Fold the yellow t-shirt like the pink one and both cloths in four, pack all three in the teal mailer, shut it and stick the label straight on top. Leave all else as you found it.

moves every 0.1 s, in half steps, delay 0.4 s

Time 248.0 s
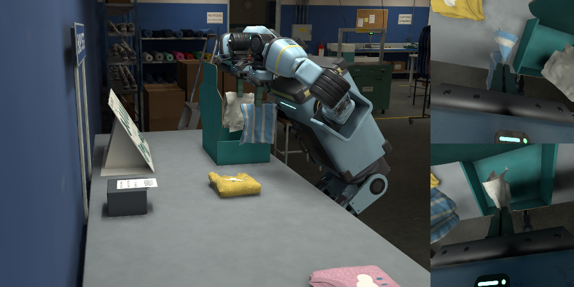C513 R524561713501600495477505597002e514530788 L539561659493600507477492597003e588539602

R498508496
R498516492
R498524487
R499528485
R500532482
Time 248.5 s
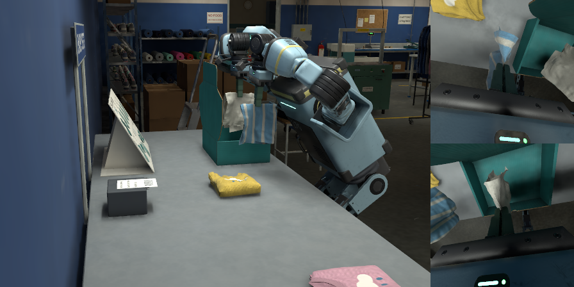C513 R524561713501600495477505597002e514530788 L539561659493600507477492597003e588539602

R498536479
R501536475499500498500
R503534474
R506532472
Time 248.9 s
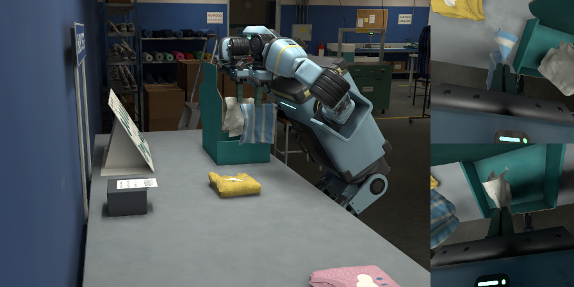C513 R524566710501600495477505597002e513532787 L539561659493600507477492597003e588539602

R507530470498500501500
R508526467
R507526465497502499500
R508530467
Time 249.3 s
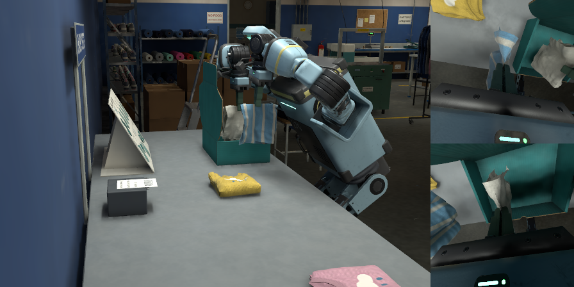C513 R524574704502600495477505597002e512536782 L539561659493600507477492597003e588539602

R506532475497500499500e502510481
R505536487
R502538499495500498500
R498540510493500499500
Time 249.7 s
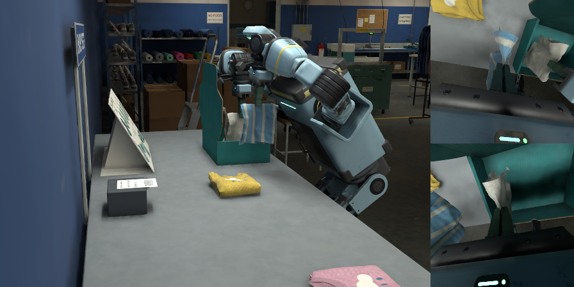C513 R525580697501600494478506597002e512539776 L539561659493600507477492597003e588539602

R495538518493500499500
R494534525492500497500
R494528528492500497500
R493524532492500497500
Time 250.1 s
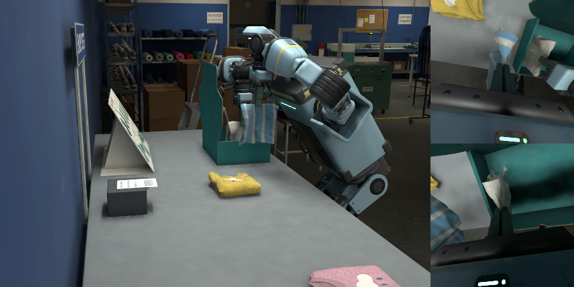C513 R526589695502600491478509597002e511542775 L539561659493600507477492597003e588539602

R493520535493500499500
R491520536493500499500e491516549
R493522535492500497500e493512550
R493524535492500497500e494516552
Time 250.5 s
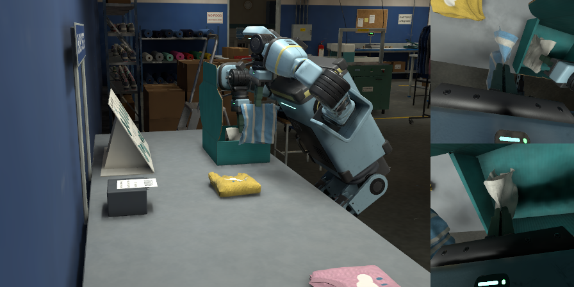C513 R525596700503599485478515596002e508548783 L539561659493600507477492597003e588539602

R492524533493500499500e495520549
R493526530493500499500e497528548
R493526530492500497500e499526547
R494526529492500497500e501526547
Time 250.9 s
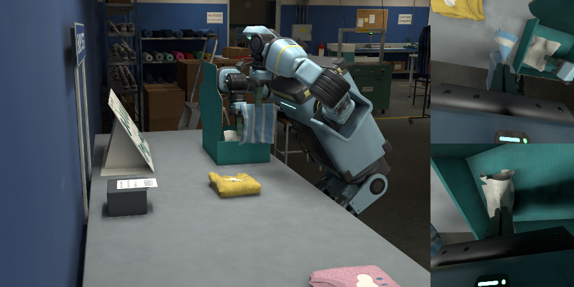C513 R523600708505598479478522595002e506552794 L539561659493600507477492597003e588539602

R494526529493500499500
R494530528495500498500
R494530528495500498500
R494530525496500500500
